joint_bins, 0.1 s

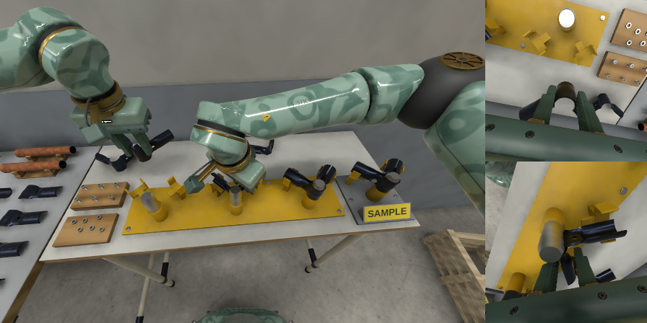R joints 105 8 -98 108 -134 112 -77, 418 0 77, 19 -15 -97, 63 77 1, 25. L joints 114 54 -95 117 -120 109 -147, 460 237 150, 8 1 -100, -9 100 0, 32. Torso joints 272. Base. Head 0 50. Camera 171 0 453, 64 0 -77, 0 -100 0

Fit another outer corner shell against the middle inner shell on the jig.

133 129 131 129 132 130 126 59 128 127 128 128 128 128 129 55 128 128 128 128 128 128
